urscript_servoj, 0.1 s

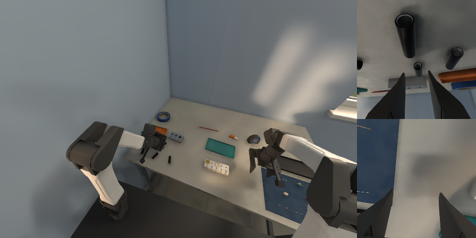R joints 0 26 94 58 90 0, 400 -302 81, 3 -1 -100, 1 100 -1, 75. L joints 1 10 139 -10 78 -12, 431 270 31, 65 -21 -73, 29 96 -1, 38. Camera 33 24 712, 70 21 -69, 29 -96 0
servoj([-0.0018, 0.4500, 1.6474, 1.0142, 1.5788, 0.0033]) # right
rq_move(0) # right
servoj([0.0103, 0.1736, 2.4264, -0.1823, 1.3672, -0.2033]) # left
rq_move(126) # left

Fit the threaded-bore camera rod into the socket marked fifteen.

servoj([0.0103, 0.1850, 2.4206, -0.2068, 1.3656, -0.2042]) # left
